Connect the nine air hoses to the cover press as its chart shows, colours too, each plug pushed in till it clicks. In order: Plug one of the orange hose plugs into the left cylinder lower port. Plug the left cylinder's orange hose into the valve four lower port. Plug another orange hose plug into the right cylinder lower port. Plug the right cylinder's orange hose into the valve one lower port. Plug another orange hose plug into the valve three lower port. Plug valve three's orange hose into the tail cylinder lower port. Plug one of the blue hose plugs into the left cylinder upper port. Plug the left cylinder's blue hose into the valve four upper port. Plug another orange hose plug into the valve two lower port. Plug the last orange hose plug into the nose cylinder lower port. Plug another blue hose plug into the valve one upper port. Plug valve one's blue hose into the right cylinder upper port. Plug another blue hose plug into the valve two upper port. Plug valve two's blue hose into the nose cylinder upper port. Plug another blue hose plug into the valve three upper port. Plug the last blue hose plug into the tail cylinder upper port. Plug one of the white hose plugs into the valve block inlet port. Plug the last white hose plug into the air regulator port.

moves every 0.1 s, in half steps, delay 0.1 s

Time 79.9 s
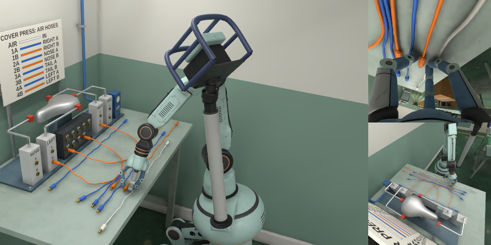C527 R467735543478592469588506454016t500467647i504503645m491504647e540615579

R498508498t500503499i517508507
Rt500501498i519508507
hold
Rt500504500i499499501m506497499
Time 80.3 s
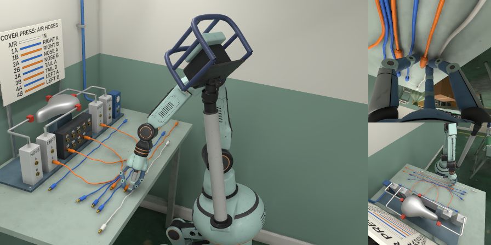C527 R467735542478592469588506454015t500470646i505503645m491505647e540615579

Rt500503501i499499502
hold
Rt500499501i499499502m507497499
Rt500499500i498499501m508497498
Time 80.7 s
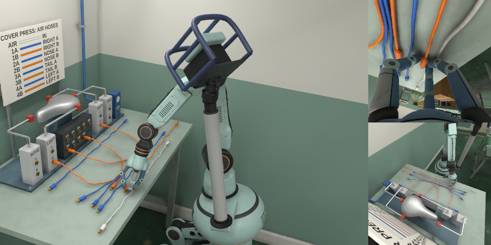C527 R467735543478592469588505454011t500472647i503501645m491503648e540615579

Rt500501500m507497498
Rt500513496i489494492m518492489
Rt500523491i477488481m530485477
Rt500529485i469484470m538481465
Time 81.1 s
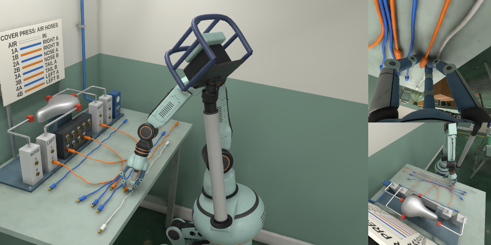C527 R467735542478592469588505454009t500474646i502500646m492502649e540615579

hold
Ri470484471
hold
Rt500525487
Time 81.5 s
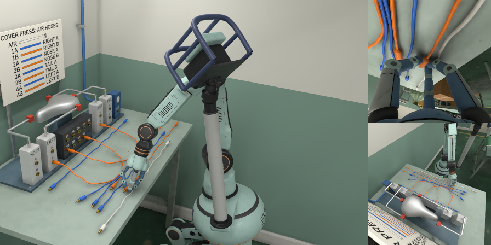C527 R467735542478592468588505454006t500476645i501500645m492501648e540615579

R498506500
R498494500
R496480501502502498500
R487466506500510500500t500523489i473485475m535483470
R475460514500520500500t500518492i478488482m529486478
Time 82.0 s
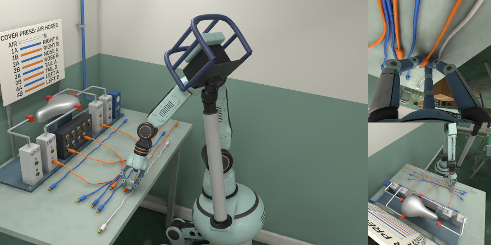C527 R467734542478593469588505453006t500476645i501500645m492501648e541615579

R463456526500530498500
R456454533500534498500
R451454541500536500500
R450458545500536500500
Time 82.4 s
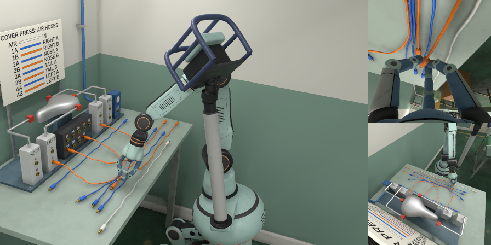C527 R459724548473593474577504436006t500476645i501500645m492501648e545615580

R450464548500536498500
R451470553500536498500
R451474555500538500500
R450478557500538500500
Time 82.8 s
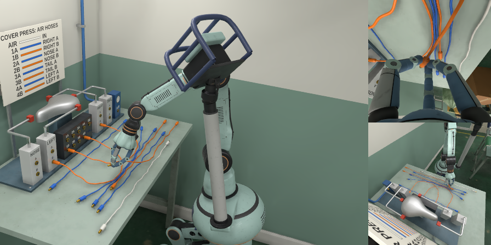C527 R448716558468593481557503418006t500476645i501500645m492501648e543615579

R450482559500536500500t500521491i475486479m532485474
R450486561500536500500t500519491i477487480m531485475
R450490559500536500500m531485476
R450494559500536500500t500518492i478488482m530486478
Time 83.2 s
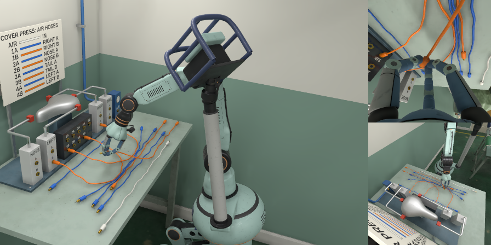C527 R437712571465593490532502405006t500476646i501500645m492501648e538616578

R450498561500536500500m529486478
R452504561500536500500
R452510561500536500500t500521490i475486478m532484473
R450514559500536502500t500523489i473485475m535483470
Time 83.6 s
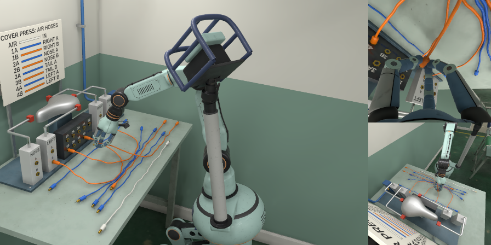C527 R426711585464593499505501400006t500476646i501500645m492501648e528618579

R450520557500538502500t500521490i475486478m532484473
R452528555500536500500t500523488i473485475m535483470
R455534549500534500500t500526487i471483471m537482466
R459538540500530502500t500523489i473485475m535483470
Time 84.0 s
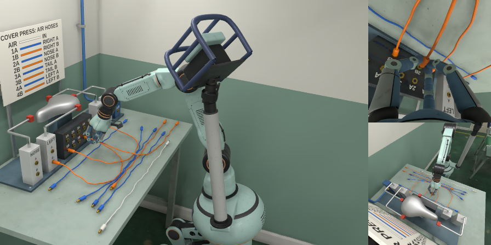C527 R415716598466594508477500403006t500476646i501500645m492501648e516624581

R469540529500518502500t500522490i474485477m534484472
R476536520t500519491i477487480m531485475
R486524512t500518492i478488482m529486477
R493514505
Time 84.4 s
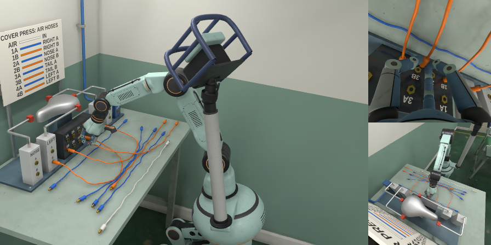C527 R407724605467593513464499407006t500476646i501501645m492502648e506629584

hold
hold
hold
R498500500
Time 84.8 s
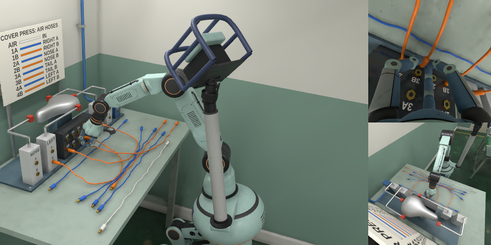C527 R406726605466593513464500407006t500476646i501501645m492502648e505630584

hold
R500500500
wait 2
R498492502500496500500
R493486503500494500500
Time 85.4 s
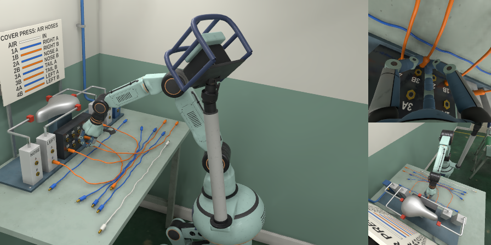C527 R406726605466593513464500407006t500476646i501501645m492502648e505630584

R489488504
R489498504
R489500504
R489500502
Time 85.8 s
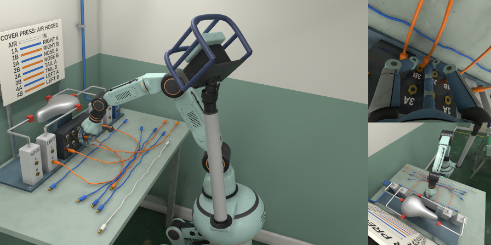C527 R404724606466593512466500406006t500476646i501501645m492502648e504631584

R489502502
R489502504
R489502504
R485500504t500519491i477487480m531485476
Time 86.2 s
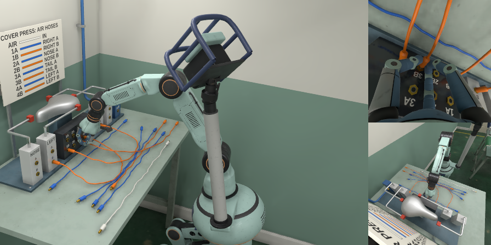C527 R402724607466593512466500406006t500476646i501500645m492502648e502632585

R483502505t500522489i474485476m533484472
R483504505t500524487i471484472m535482468
R487502504t500526487i470484471m536482467
hold
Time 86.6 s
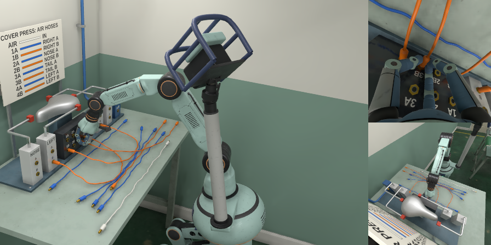C527 R401724607466593512466500406006t500476646i502500645m493501648e501633585

R491502503
R493500503
R496500501
hold
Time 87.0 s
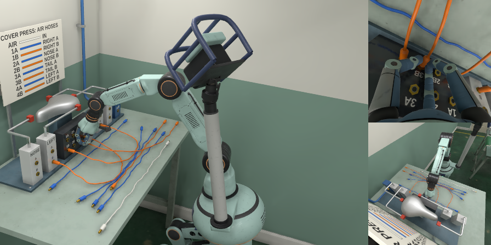C527 R401724607466593512466500406006t500476646i502500645m494501648e501633585

hold
Rt500488500i503503500m504501496
R493502503t500485499i505504501m496509500
Rm497511500
Ri501503501m497511500
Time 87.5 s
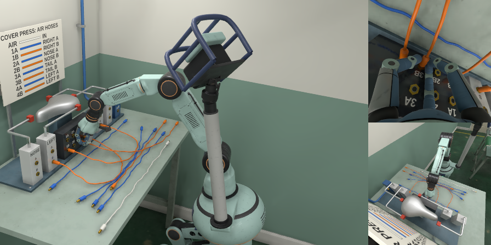C527 R401724607466593512466499406013t500469645i506501646m495503647e501633585

Rt500502501m494507500
Rt500506501m491502500
Rt500507501m488498501
Rm484495503
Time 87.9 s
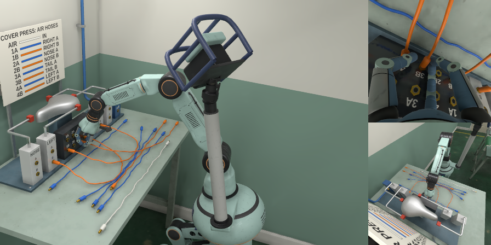C527 R401725608465593512466499406020t500465645i509504647m497508645e502633585

Rm482494505
R490498500m483494505
Rm484494504
Rm486496504
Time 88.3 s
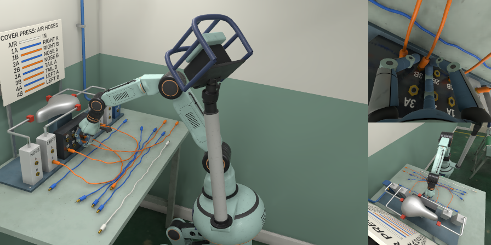C527 R401725607464593512467499406016t500469646i508504647m491502647e502633585

R491498505t500503501i496498500m506500500
R500498502500498500500m507501499
R508500499501492504500t500504501
R523502496503486509500t500505500m504500498
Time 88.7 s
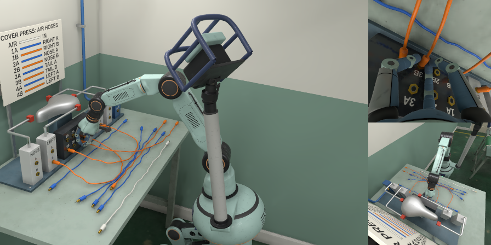C527 R401724607464592512468500405013t500471647i506503648m492502648e502632585

R529500495502480511500t500506500
R525500496502478512500t500501500i496498498m505499498
R516500499502480514500t500512495i482490488m519490488
R508500501503488509500t500522488i470483474m532483474
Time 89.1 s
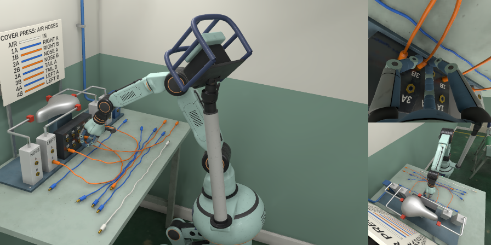C527 R405724606455589508482500402010t500476647i506503648m493503648e509628585

Rt500530482i463480461m538480461
Rt500521488i466485469m535483468
Rt500517491i469488475m531485473
R496500501t500519489i466487471m533484470
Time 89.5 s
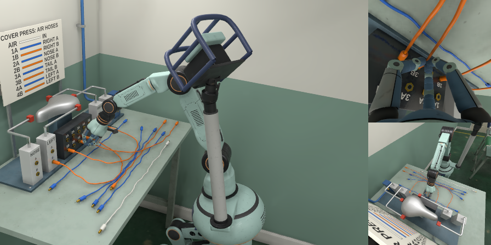C527 R406724606451587507487500401002t500483644i505497646m496499646e511627585

R491500503t500520488i465486469m534484468
R485498504t500521488i464486468m534483467
R479498507500500502500i464486467m535483466
R470498507t500522487i463485466m535482465
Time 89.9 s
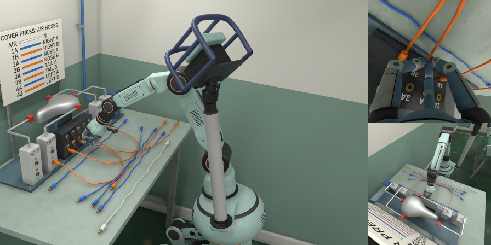C527 R406724606452587507487500401002t500483643i505496646m497499646e510627585

R464500510i462485464m536481463
R466502509t500523487
R466500507t500519490i464489470m528481471
Rt500515493i467491476m523483477
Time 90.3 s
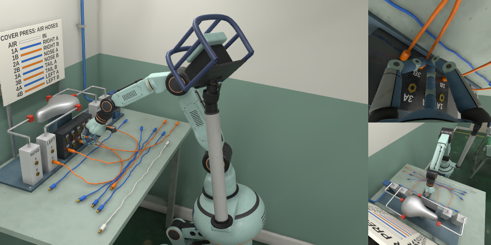C527 R405724607452588507486500401003t500484643i507494646m502502645e508628586

Rt500511495i471493481m519485482
Rt500507497i476496486m514487487
R471502503t500503500i481499491m510490492
R484500499t500499501i486502495m505493496
